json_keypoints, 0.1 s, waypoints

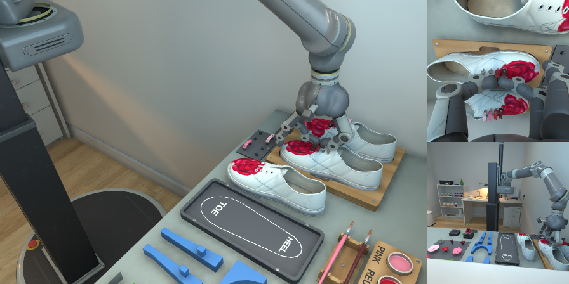R 450 -616 81, 1 -9 -100, -17 98 -9, 1, tips 0 -14 158, 30 95 177, 0 10 160, -30 99 175. Base. Camera -174 -943 645, 50 59 -63, 73 -68 -5
{"arm": {"points": [448.5, -606.1, 200.6, 451.9, -626.5, 82.0, 448.3, -606.3, 80.2], "thumb": [0.0, -13.9, 158.2], "index": [30.3, 94.7, 176.7], "middle": [0.0, 10.0, 159.7], "ring": [-30.3, 99.3, 174.9]}, "base": [0.0, 0.0, 0.000]}

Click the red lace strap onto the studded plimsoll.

{"arm": {"points": [448.5, -606.3, 202.0, 451.8, -626.1, 83.3, 448.4, -606.5, 81.6], "thumb": [0.0, -14.9, 157.8], "index": [30.3, 95.3, 175.9], "middle": [0.0, 10.4, 159.9], "ring": [-30.3, 99.9, 174.4]}, "base": [0.9, 0.0, -0.001]}
